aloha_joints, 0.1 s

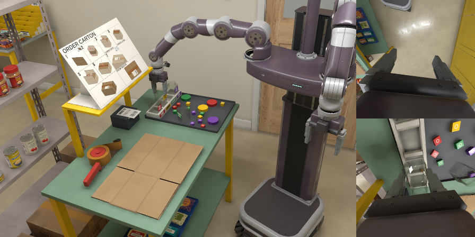R joints 68 83 -3 55 3 46 -89, 268 -685 120, 3 2 -100, -32 95 1, 57. L joints 19 20 21 107 0 32 -19, 400 303 303, 0 0 -100, 0 100 0, 94. Torso joints 870. Base. Camera 1380 639 1080, -57 -61 -56, -69 72 -8
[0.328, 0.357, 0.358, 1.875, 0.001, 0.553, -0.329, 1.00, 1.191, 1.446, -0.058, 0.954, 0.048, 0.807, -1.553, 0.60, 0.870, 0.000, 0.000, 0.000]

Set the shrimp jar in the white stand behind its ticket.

[0.328, 0.357, 0.358, 1.875, 0.001, 0.553, -0.329, 1.00, 1.244, 1.483, -0.058, 0.918, 0.201, 0.822, -1.712, 0.50, 0.870, 0.000, 0.000, 0.000]
